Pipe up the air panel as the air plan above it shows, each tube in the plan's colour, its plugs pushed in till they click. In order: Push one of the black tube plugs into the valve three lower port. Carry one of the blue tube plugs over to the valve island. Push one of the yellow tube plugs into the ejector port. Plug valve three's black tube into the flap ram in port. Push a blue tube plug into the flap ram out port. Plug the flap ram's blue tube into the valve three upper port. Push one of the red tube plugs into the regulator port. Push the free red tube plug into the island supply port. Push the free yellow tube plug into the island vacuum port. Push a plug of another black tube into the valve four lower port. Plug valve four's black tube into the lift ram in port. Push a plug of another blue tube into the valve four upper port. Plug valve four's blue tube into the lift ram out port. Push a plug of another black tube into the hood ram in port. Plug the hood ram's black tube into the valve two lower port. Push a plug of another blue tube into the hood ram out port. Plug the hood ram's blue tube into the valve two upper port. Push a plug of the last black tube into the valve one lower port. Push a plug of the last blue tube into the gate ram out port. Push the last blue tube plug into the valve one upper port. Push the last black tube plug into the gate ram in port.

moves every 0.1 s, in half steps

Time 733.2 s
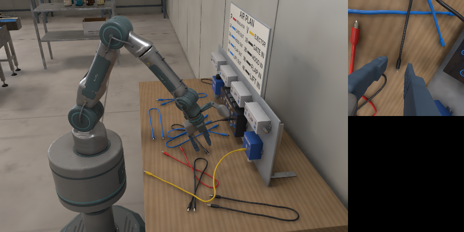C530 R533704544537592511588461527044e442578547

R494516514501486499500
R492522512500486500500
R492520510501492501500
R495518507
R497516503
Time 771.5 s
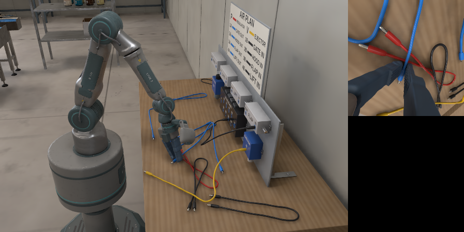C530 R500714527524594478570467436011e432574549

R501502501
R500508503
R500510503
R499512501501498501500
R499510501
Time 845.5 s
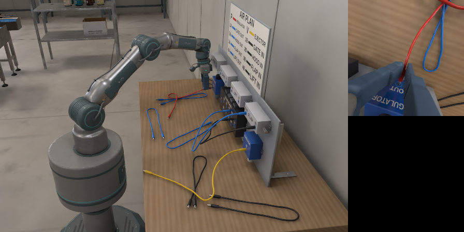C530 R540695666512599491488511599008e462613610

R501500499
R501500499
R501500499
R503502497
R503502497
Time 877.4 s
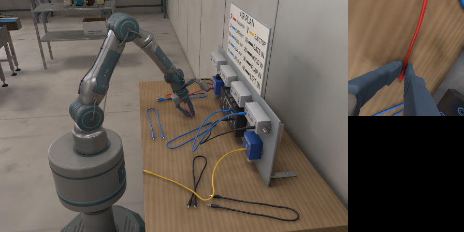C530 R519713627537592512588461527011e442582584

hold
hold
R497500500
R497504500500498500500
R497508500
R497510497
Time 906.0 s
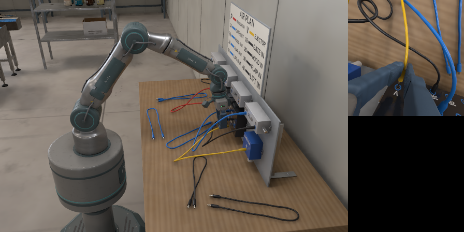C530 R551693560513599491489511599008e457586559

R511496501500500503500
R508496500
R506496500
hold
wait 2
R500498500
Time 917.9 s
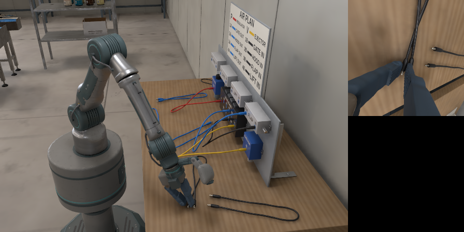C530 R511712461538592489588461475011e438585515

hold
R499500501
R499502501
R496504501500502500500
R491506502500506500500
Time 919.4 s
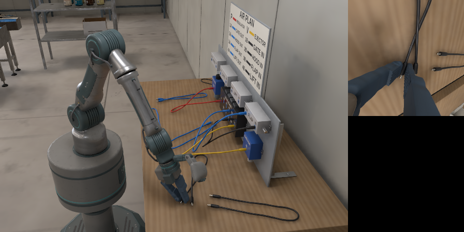C530 R506714468536592485585461465011e437582519

R510506518500498500495
R509506510
hold
hold
R503502503
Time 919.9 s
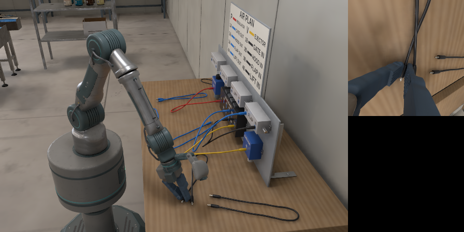C530 R507714469536592485585461465008e437582520

R503492503
R501482501
R499468501
R496464501
R499472501
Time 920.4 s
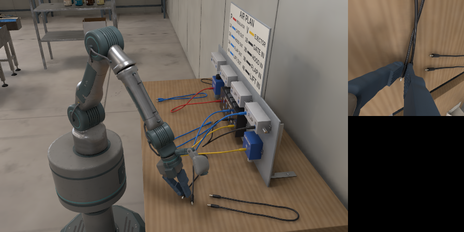C530 R508708469536592485585461466008e435580522

R500482500
R499490501
hold
hold
R499512501
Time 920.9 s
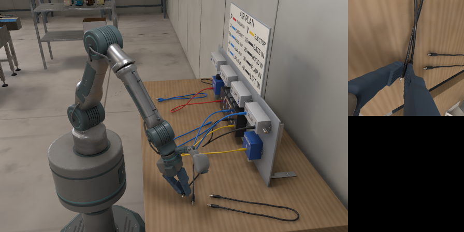C530 R508707469536592485585461465008e434580523

R499526501
R499530501
R499522501500500500504
R497514503
R498504504
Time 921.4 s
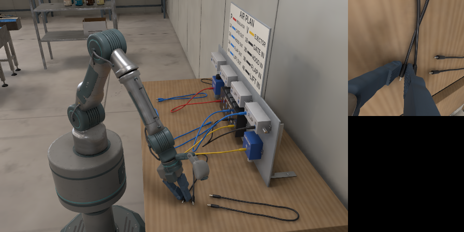C530 R508714469536592485585461465012e437582520

R502500511
R507500520
R505500517
R502500509
hold
hold
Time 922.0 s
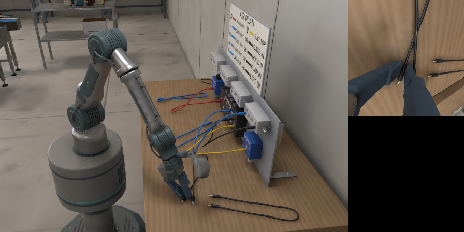C530 R509714472536592486586462465012e438582521

hold
R503504503
R503506503
hold
R503506503
R503508503
R503506503500500497495
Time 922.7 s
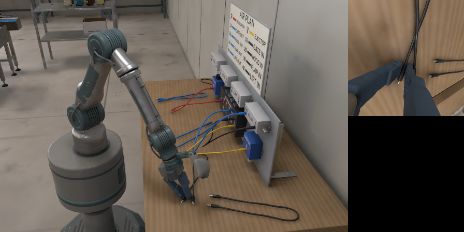C530 R509714472535592486586462465011e438582521

hold
hold
hold
hold
hold
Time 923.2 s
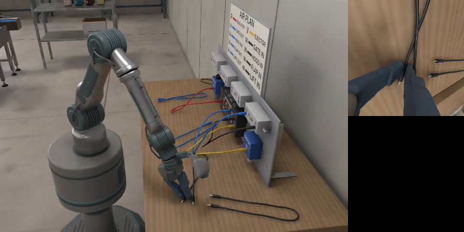C530 R509714472536592486585461465009e438582521

R503500503
R503488503
R503476503
R499462501
R497464500
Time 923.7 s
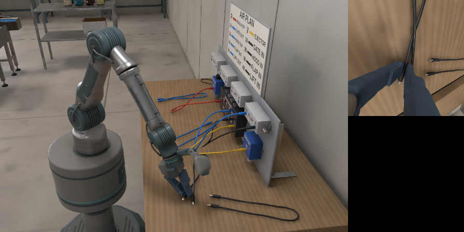C530 R509710472536592486585461465009e436581523

R497474500
R499486501
hold
hold
hold
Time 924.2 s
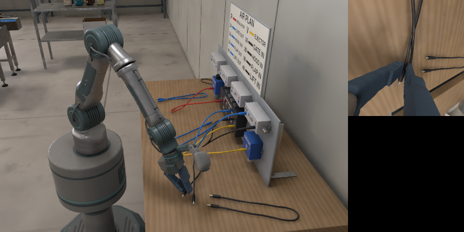C530 R509707472536592486585461465009e434579524

hold
R481494488
R461492468
R439490447
R426488432499500501500
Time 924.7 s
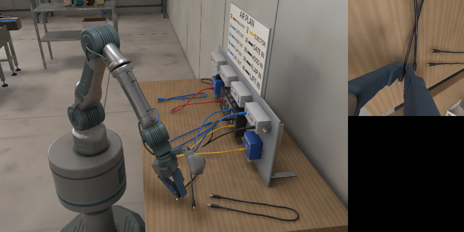C530 R502706465537592486585461465009e430579522

R417476429500500503500
R417456435500496506500
R431426460498486507500
R453400486500476508500
R475386511498466510500
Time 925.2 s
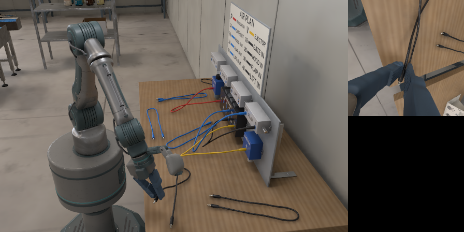C530 R484691452534593489590464474009e419575523

R492384526499460511500
R501382537499456511500
R505384544498454510500
R508392557498454510500
R516402572498456510500
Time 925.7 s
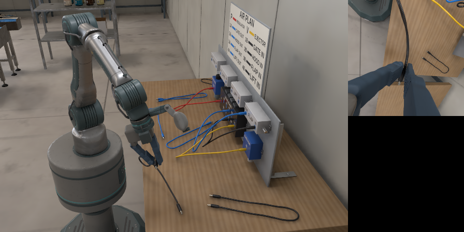C530 R483661461527596499595473513009e412571535

R527422586497462508500
R536442600497468508500
R541466608495472507500
R545486610495474507500
R547502611495474507500
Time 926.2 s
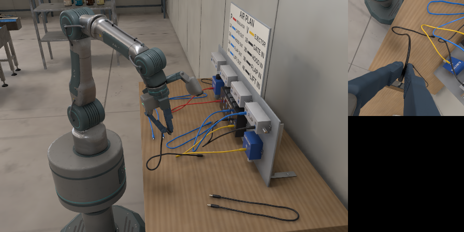C530 R493648487519598501589482542009e408569546

R547514611495474507500
R548522610494468505500
R548528610494460505500
R548532610494452505500
R548532610493448504500
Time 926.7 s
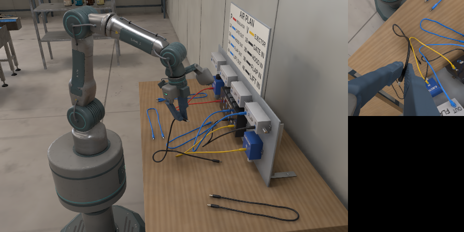C530 R506655516512599500571491570009e411569549

R548532607494442503500
R548532607494440503500
R548532607493440501500
R549532609492440500500
R549532609493444498500
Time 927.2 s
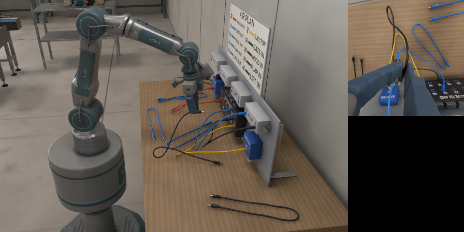C530 R518664544510599497524500597009e421570553

R550532606493448498500
R553534603494456497500
R559538598494464497500
R571546579497476497500
R579556558497486497500
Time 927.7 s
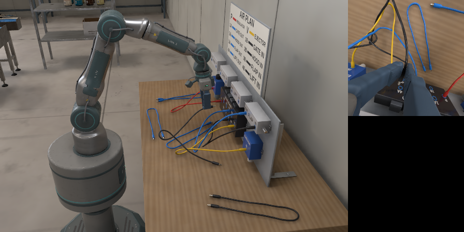C530 R534674570513599495487507599008e438576560

R573572531
R556582509
R533580497
R513572494
R503554494
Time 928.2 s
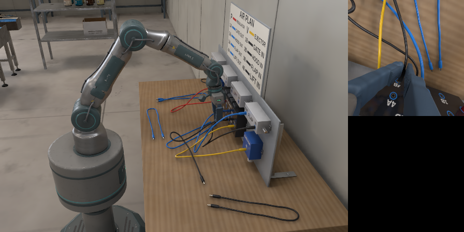C530 R547694574513599494485508599008e455586564

R502536496
R499518499
R499508499
hold
R499498499
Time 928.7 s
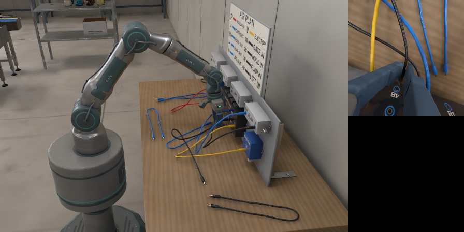C530 R547700573514599494485508599008e457587564

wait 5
R497498497
hold
hold
hold
R506496500
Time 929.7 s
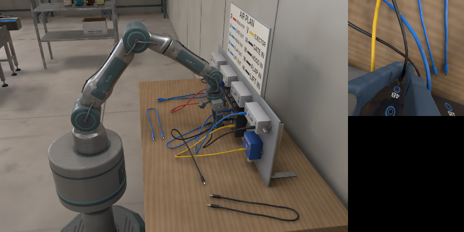C530 R547700573514599495485508599008e457587564

R514494501500500497500
R516494499
R514494501
hold
hold
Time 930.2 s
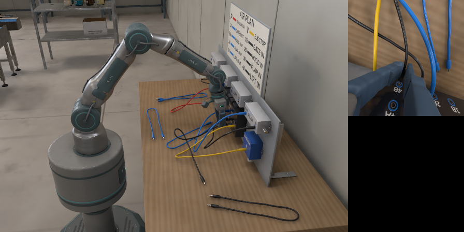C530 R551699573515599495485508599008e459589564

hold
hold
R501498499
R501500499501500499500
R501502499
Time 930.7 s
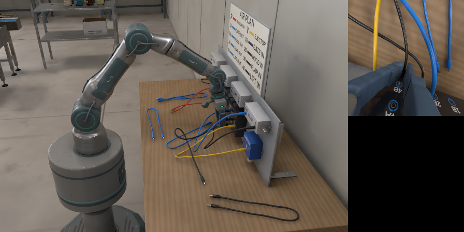C530 R551700573515599495485507599008e459589564

R501500499
R503500500
R501500501
R501500501
R503500500
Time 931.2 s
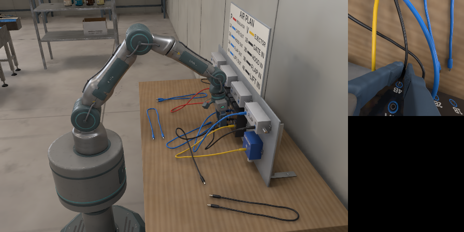C530 R552700573515599495485507599008e460589564

R503502500
R503502500
hold
R501502499
R499498499
